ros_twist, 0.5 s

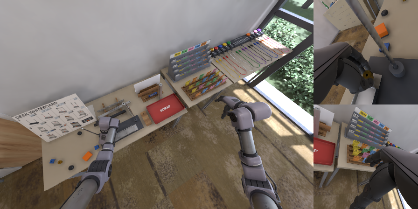R 500 -399 351, 0 0 -100, 100 0 0, 96, tips 15 -12 123, 26 105 124, 5 106 125, -16 106 122, -40 102 103. L 349 408 48, 0 0 -100, 96 -29 0, 18, tips 16 -31 123, 22 -63 125, 5 -64 125, -11 -40 63, -27 -38 57. Base. Head 0 63. Camera 223 0 950, 45 0 -89, 0 -100 0

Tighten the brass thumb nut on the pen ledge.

right_twist: {linear: {x: 0.000, y: 0.000, z: 0.000}, angular: {x: 0.00, y: 0.00, z: 0.00}}
right_gripper: {position: 0.096}
right_thumb: {thumb_x: 0.000, thumb_y: 0.000, thumb_z: 0.000}
right_index: {index_x: 0.000, index_y: 0.000, index_z: 0.000}
right_middle: {middle_x: 0.000, middle_y: 0.000, middle_z: 0.000}
right_ring: {ring_x: 0.000, ring_y: 0.000, ring_z: 0.000}
right_little: {little_x: 0.000, little_y: 0.000, little_z: 0.000}
left_twist: {linear: {x: 0.002, y: 0.001, z: 0.000}, angular: {x: 0.00, y: 0.00, z: -1.84}}
left_gripper: {position: 0.003}
left_thumb: {thumb_x: 0.000, thumb_y: 0.003, thumb_z: 0.002}
left_index: {index_x: 0.000, index_y: 0.001, index_z: 0.001}
left_middle: {middle_x: 0.000, middle_y: 0.000, middle_z: 0.000}
left_ring: {ring_x: 0.000, ring_y: -0.001, ring_z: -0.009}
left_little: {little_x: 0.000, little_y: -0.002, little_z: -0.007}
cmd_vel: {linear: {x: 0.000, y: 0.000}, angular: {z: 0.000}}
head: {pan: 0.00, tilt: 0.00}
